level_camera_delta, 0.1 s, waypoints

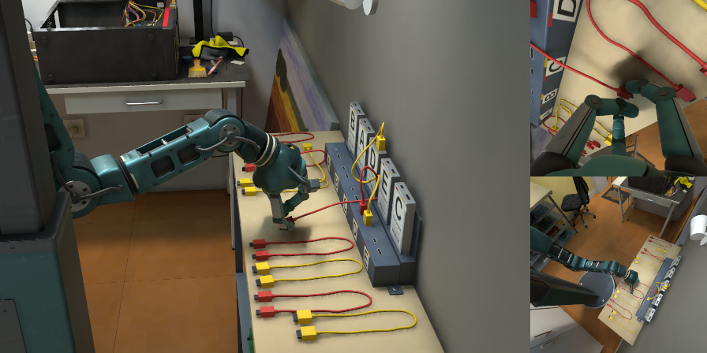R 49 660 1055, 23 95 19, -95 26 -16, 27, tips 0 22 125, 19 11 153, -19 11 152. Base. Camera 688, 0 48 88, 100 0 0

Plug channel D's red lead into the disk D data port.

R500504500500500500499t500500499i500500500m500500500 B500500500
